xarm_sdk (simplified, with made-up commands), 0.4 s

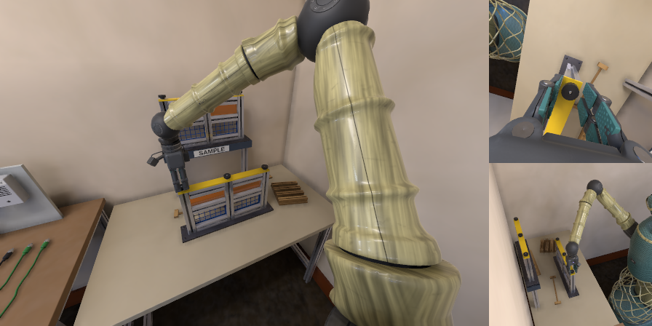R 698 -96 290, 0 0 -100, 100 -6 0, 40. Base. Head -31 30. Camera 128 -47 679, 74 -44 -50, -51 -86 0
arm.set_servo_cartesian([698.2, -96.4, 290.2, 179.9, 0.1, 86.6])
arm.set_gripper_position(302)
base.move(0.0, 0.0, 0.0)
head.move(-30.9, 30.0)

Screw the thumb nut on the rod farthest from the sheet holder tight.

arm.set_servo_cartesian([655.1, -91.0, 337.2, 179.9, 0.1, 86.6])
arm.set_gripper_position(548)
base.move(0.1, 0.0, 0.0)
